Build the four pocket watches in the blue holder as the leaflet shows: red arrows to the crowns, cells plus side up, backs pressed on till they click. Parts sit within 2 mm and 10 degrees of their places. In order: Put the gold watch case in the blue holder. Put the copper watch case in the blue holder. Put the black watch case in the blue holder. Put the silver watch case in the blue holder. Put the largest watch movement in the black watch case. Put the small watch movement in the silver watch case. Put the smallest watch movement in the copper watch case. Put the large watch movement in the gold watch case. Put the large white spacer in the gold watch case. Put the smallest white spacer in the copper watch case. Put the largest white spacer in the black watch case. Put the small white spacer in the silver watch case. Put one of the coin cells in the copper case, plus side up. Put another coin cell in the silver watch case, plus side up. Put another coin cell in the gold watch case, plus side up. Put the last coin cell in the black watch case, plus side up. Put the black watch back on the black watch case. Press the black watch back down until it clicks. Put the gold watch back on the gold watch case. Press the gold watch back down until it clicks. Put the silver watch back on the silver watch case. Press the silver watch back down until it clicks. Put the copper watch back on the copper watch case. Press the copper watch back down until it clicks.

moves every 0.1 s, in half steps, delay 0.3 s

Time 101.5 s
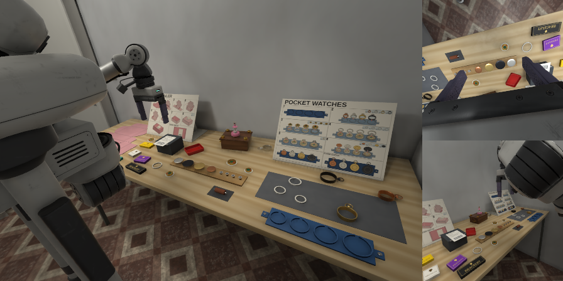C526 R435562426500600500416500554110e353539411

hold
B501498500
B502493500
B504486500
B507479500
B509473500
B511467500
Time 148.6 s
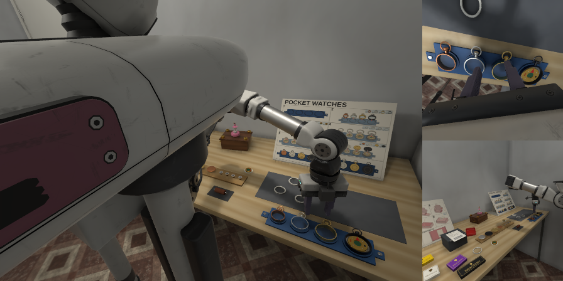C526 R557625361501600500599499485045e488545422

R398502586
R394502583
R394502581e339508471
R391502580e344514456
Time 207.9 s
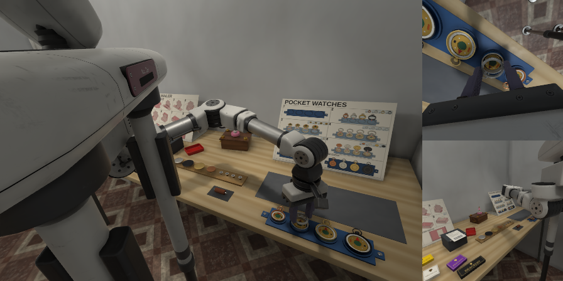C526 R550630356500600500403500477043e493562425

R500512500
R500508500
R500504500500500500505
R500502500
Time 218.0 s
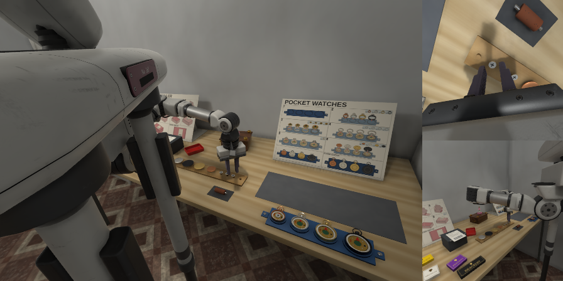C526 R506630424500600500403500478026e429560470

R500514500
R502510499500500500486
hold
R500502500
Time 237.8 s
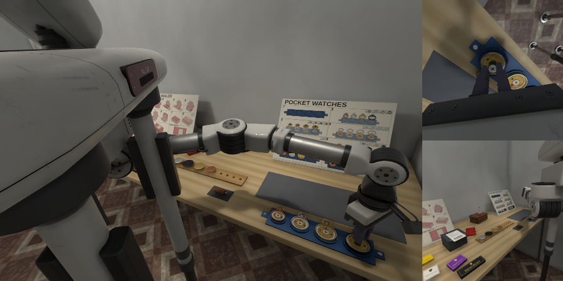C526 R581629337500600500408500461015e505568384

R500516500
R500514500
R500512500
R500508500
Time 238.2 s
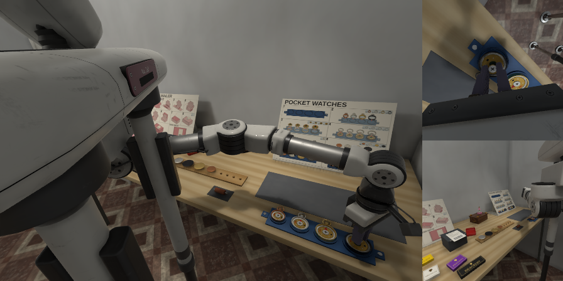C526 R581632337500600500408500461015e505569385

R500506500500500500510
R500502500500500500505
hold
hold
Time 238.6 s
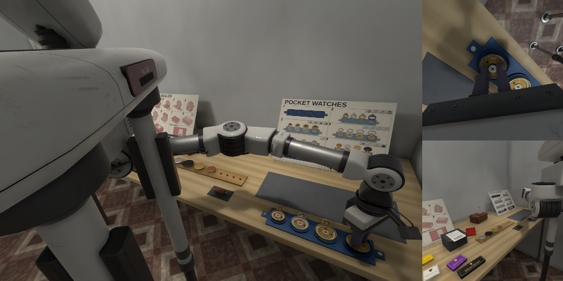C526 R581634337500600500408500461015e505570385

hold
hold
hold
hold
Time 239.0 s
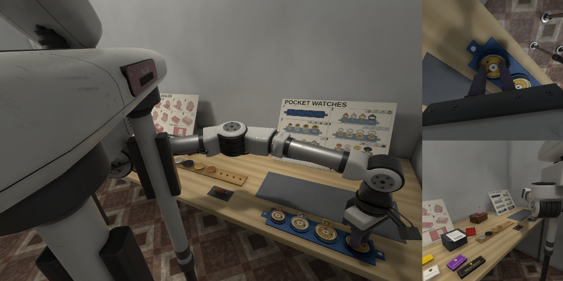C526 R581634337500600500408500461025e505570385

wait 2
R500496500
R500492500
R500484500
R496476501
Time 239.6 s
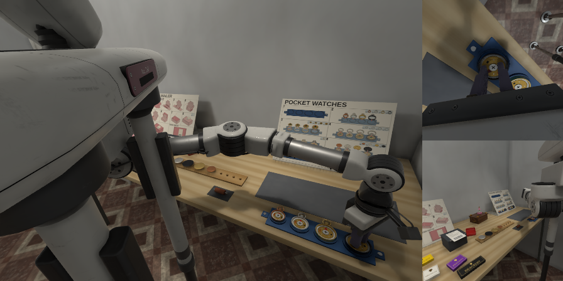C526 R581634337500600500408500461020e505570385

R482462515
R464454535500500500540
R438462562500500500540
R415482581500500500540
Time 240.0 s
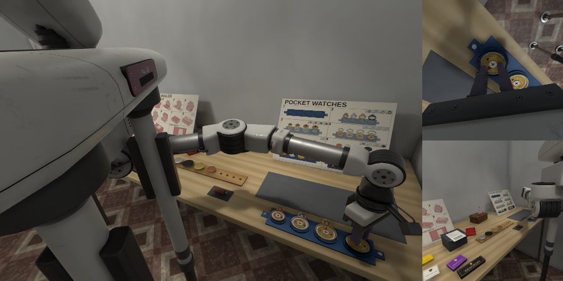C526 R579629338500600500408500461020e505567388

R402494592498500501540
R397498596499500503540
R396500597499500503537
R397502596
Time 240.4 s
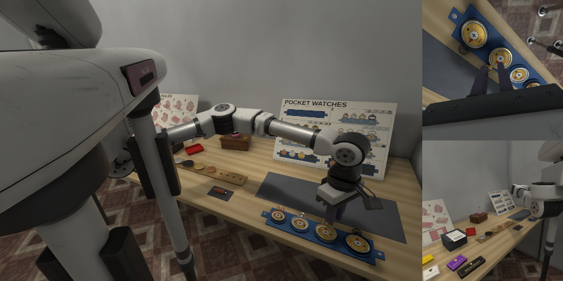C526 R564623353501600500408501461032e498560415

R397500596
R397500596
R397500596
R398502598
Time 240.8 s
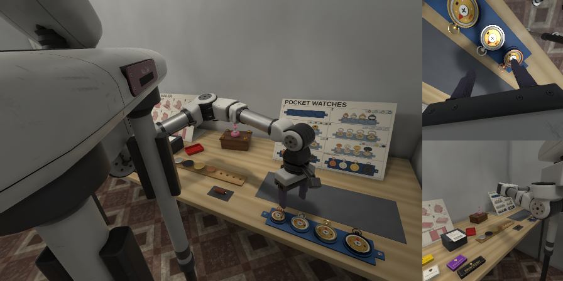C526 R543623373501600500408501461069e482557440

R400500598e384498578
R399500596e377502570
R397500596
R397500596
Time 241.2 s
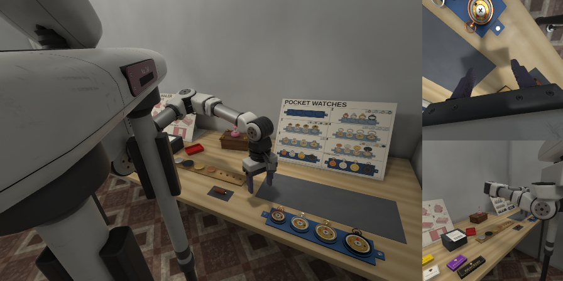C526 R522623393501600500408501461069e459555458

R400500598
R400500598
R400500598
R399500596
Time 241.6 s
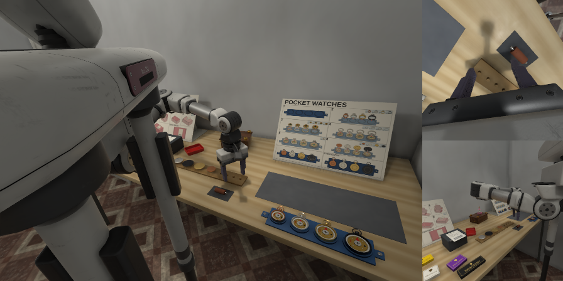C526 R500623413501600500408501461069e430555469

R399502596
R399502596
R401500595
R403502594
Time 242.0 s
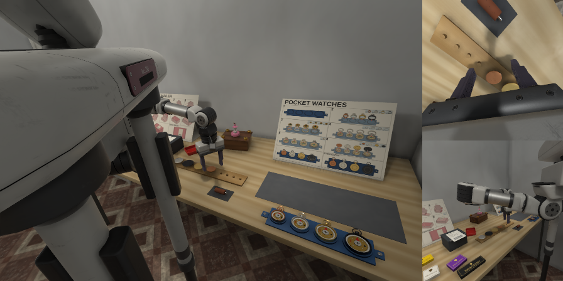C526 R479623433501600500408500461069e397556469

R411510587e391522449
R425518573
R451528546
R476530522
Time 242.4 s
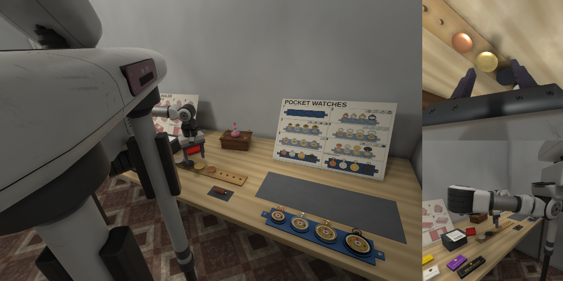C526 R459624452500600500408500461069e369559459

R494520507
R501508502
R502502499
hold
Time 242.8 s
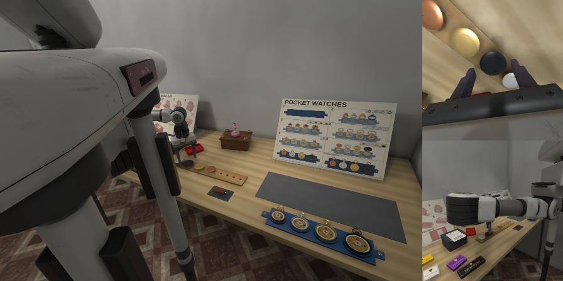C526 R452629459500600500408500461069e363562455

R500500500
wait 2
R498508501
R499514503
R499520503
R500520500
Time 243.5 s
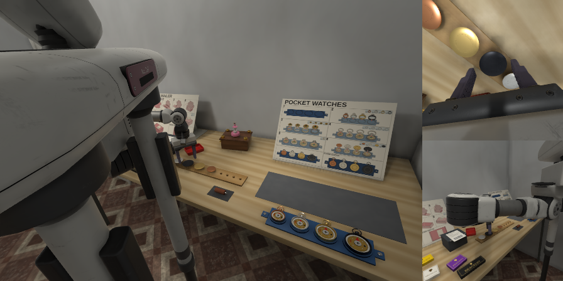C526 R452630459500600500408500461069e363563455

R500516500
R500510500500500500485
hold
R500502500
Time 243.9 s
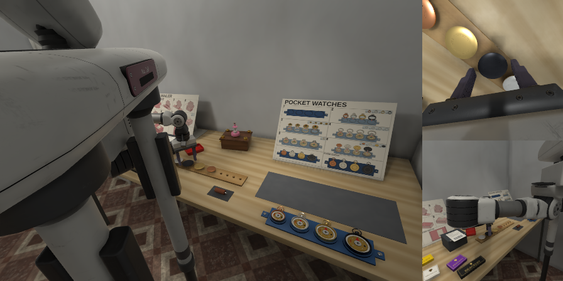C526 R452634459500600500408500461069e363564455

hold
hold
hold
R500486500
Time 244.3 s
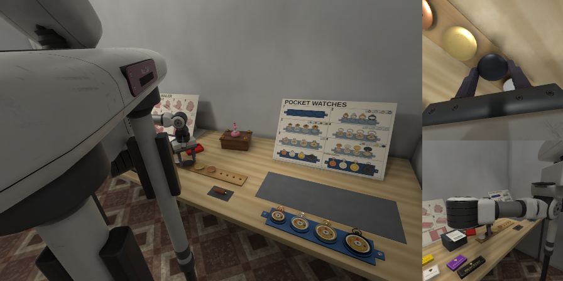C526 R452635459500600500408500461057e363565455

R501470497
R514452486
R533444468
R562456443
R583476420
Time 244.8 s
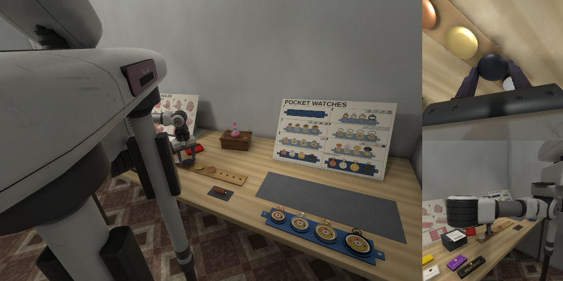C526 R452631459500600500408500461057e363562455

R598492408
R601496404
R600500402
R600500402
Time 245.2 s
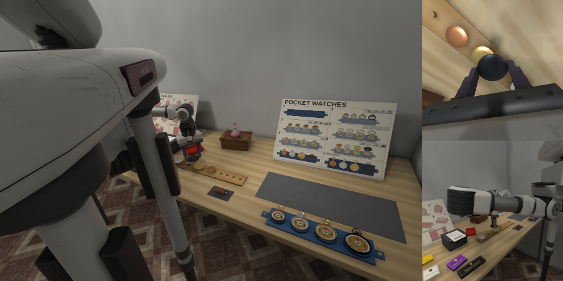C526 R466623445500600500408500461057e382557464

R601500404
R601500404
R601500404
R601500404
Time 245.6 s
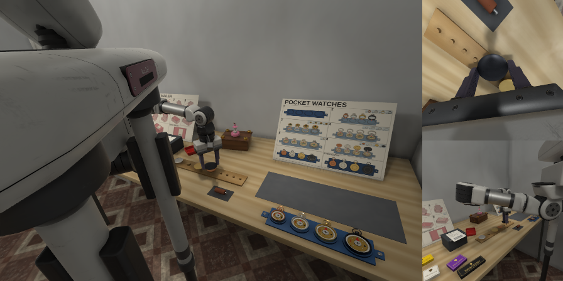C526 R487623425500600500408500461057e414554470

R601500404
R600500402
R603500404
R603500404
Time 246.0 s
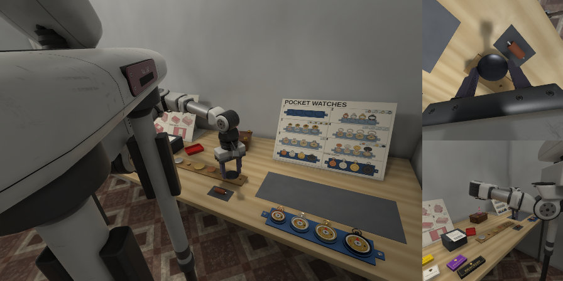C526 R509623405500600500408500461057e446554464

R603500404
R601500404
R603500405
R603500405
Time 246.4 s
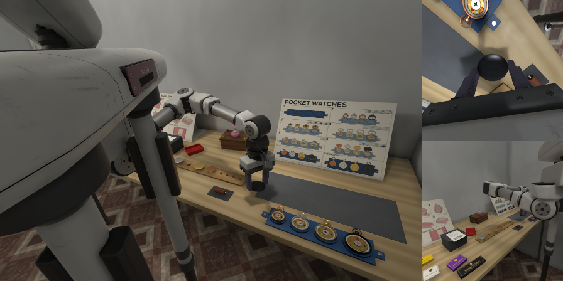C526 R530623385499600500408499461057e473555449

R603500405
R603500405501500497500
R604502407
R602502408
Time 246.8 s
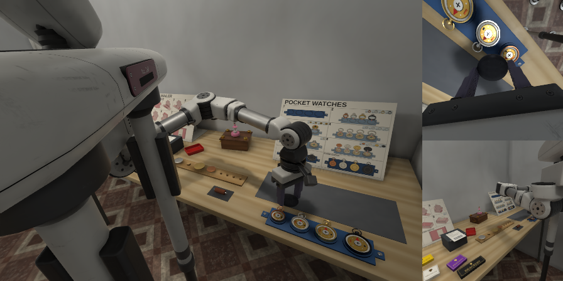C526 R551623365499600500408499461057e491558427

R595510417
R580518429
R552528457
R525532482
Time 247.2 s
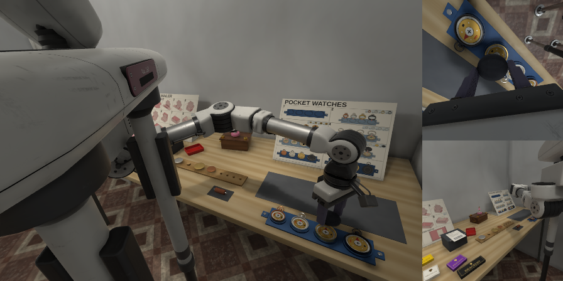C526 R572623345499600500408499461057e503563397

R511522500
hold
hold
R501500502
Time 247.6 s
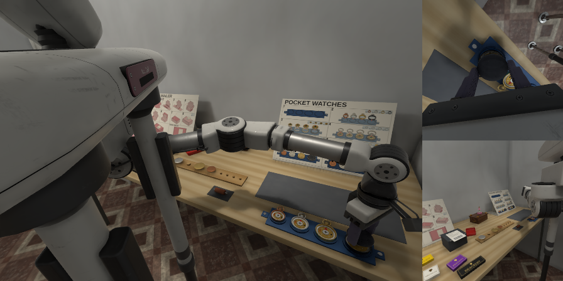C526 R581629336500600500408500461057e505567384

hold
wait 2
R501504502
R501510502
R500514500
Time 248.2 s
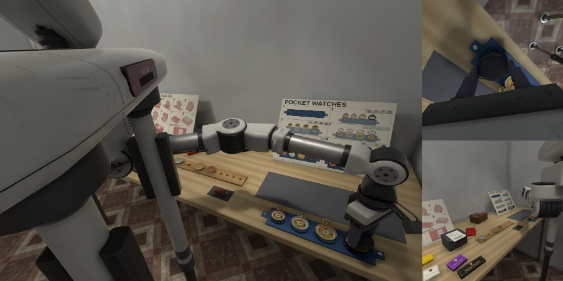C526 R581629336500600500408500461057e505567385

R498514501
R498514501
R500512500
R499508498
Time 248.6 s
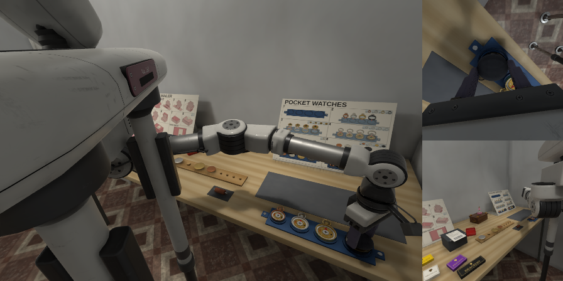C526 R581631336500600500408500461057e505569385

R500504500500500500510
R500502500500500500508
hold
hold
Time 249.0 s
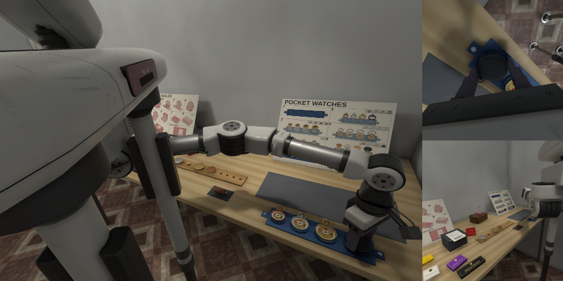C526 R581633337500600500408500461057e505569385

hold
hold
hold
R500492500
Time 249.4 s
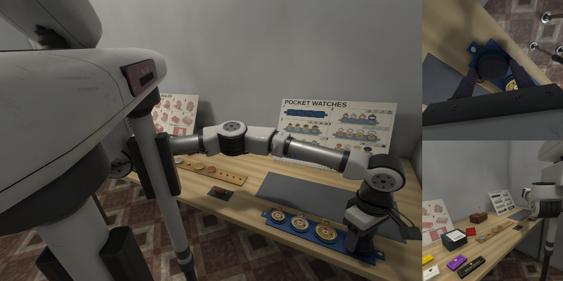C526 R581633336500600500408500461065e505570385

R500486500500500500461
R500488500
hold
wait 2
R501504502
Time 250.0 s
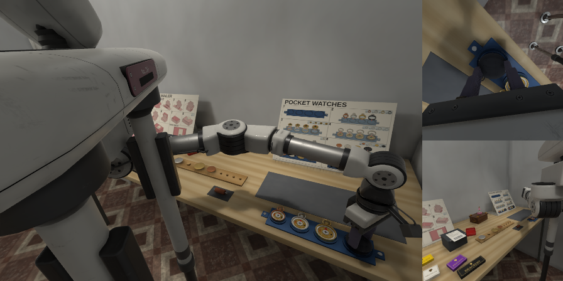C526 R581631336500600500408500461030e505569385

R501510502
R500514500
R500516500
R500522500
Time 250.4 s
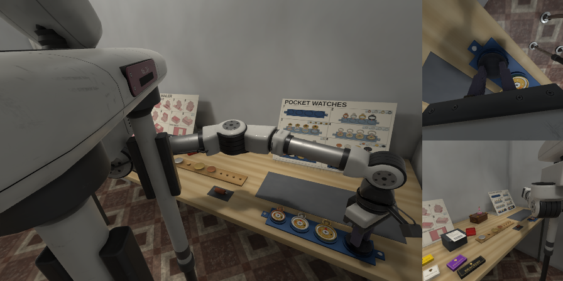C526 R581632337500600500408500461026e505569385

R498528501
R498532501
R498538501
R500540500
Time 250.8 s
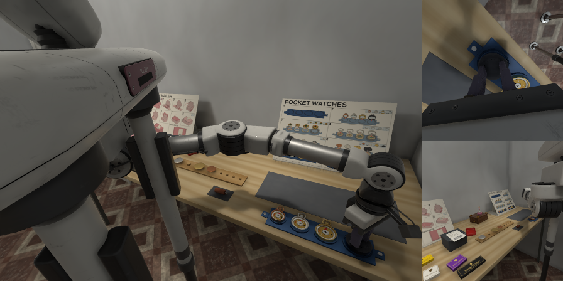C526 R581633337500600500408500461026e505569385

hold
hold
R498506501
R497476503
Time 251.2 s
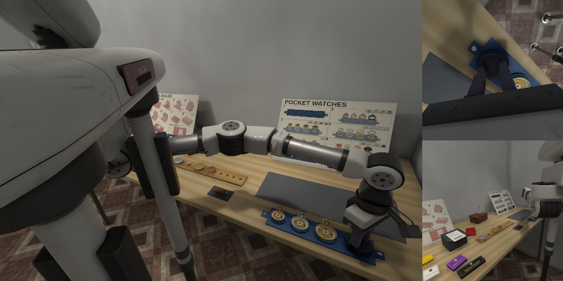C526 R581633337501600499408500461026e505570385

R481454518
R460446536500500500538
R437466565
R418486584
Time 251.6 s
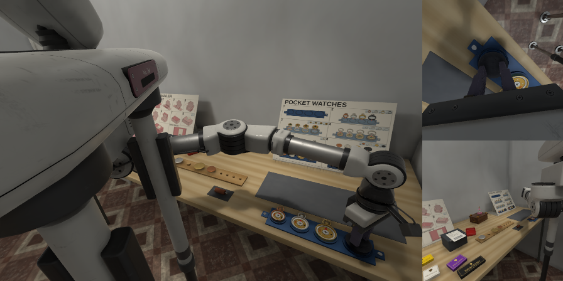C526 R580628338500600500408500461026e505567388

R406496595
R402498597
R400500598
R400500598
